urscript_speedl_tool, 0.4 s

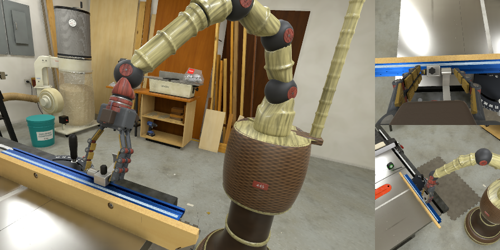R -202 312 502, -14 91 -38, -93 1 36, 93. Camera 1277, 3 30 95, 99 -11 0

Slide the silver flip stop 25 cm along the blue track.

speedl(in_tool([0.000, 0.069, -0.001, 0.00, 0.00, 0.00]), a=5)
rq_move(87)
